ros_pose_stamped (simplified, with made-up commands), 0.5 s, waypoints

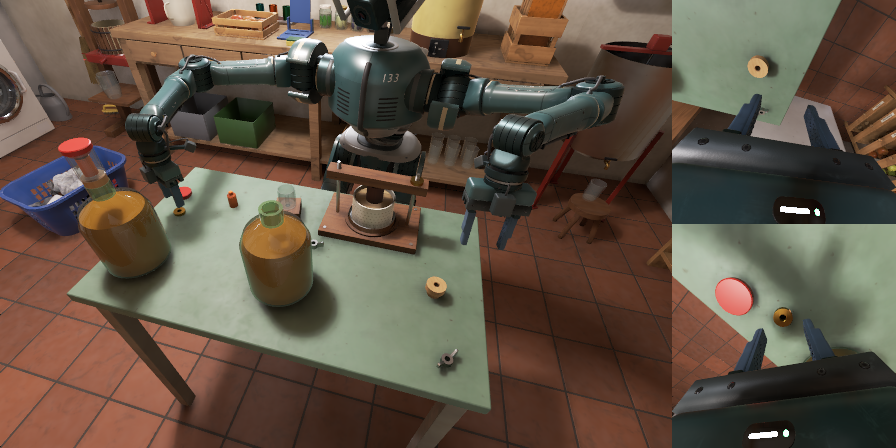R 504 -414 818, 0 -1 -100, 31 95 -1, 52. L 463 364 928, 23 5 -97, -21 98 0, 60. Base. Camera 995 253 1400, -68 -26 -69, -37 93 2
right_pose: {position: {x: 0.5035, y: -0.4143, z: 0.8179}, orientation: {x: -0.159, y: -0.987, z: 0.005, w: 0.002}}
right_gripper: {position: 0.0518}
left_pose: {position: {x: 0.4627, y: 0.3638, z: 0.9279}, orientation: {x: -0.105, y: 0.987, z: 0.012, w: 0.120}}
left_gripper: {position: 0.0604}
base: {forward: 0.0000, left: 0.0000, turn_left: 0.000}

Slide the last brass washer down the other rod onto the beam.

right_pose: {position: {x: 0.5012, y: -0.4147, z: 0.7736}, orientation: {x: -0.160, y: -0.987, z: 0.005, w: 0.001}}
left_pose: {position: {x: 0.4628, y: 0.3636, z: 0.9279}, orientation: {x: -0.105, y: 0.987, z: 0.012, w: 0.120}}
base: {forward: -0.0002, left: 0.0000, turn_left: 0.000}
